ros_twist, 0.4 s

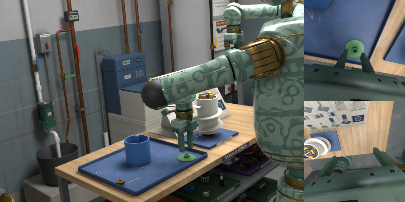R 426 -331 317, 0 0 -100, 0 -100 0, 110. L 394 154 53, 2 0 -100, -10 -99 0, 39. Base. Camera -400 1300 613, 62 -75 -25, -78 -62 -8

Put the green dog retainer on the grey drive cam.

right_twist: {linear: {x: 0.000, y: 0.000, z: 0.000}, angular: {x: 0.00, y: 0.00, z: 0.00}}
right_gripper: {position: 0.110}
left_twist: {linear: {x: 0.001, y: -0.002, z: -0.058}, angular: {x: 0.00, y: 0.02, z: 0.02}}
left_gripper: {position: 0.039}
cmd_vel: {linear: {x: 0.000, y: 0.000}, angular: {z: 0.000}}
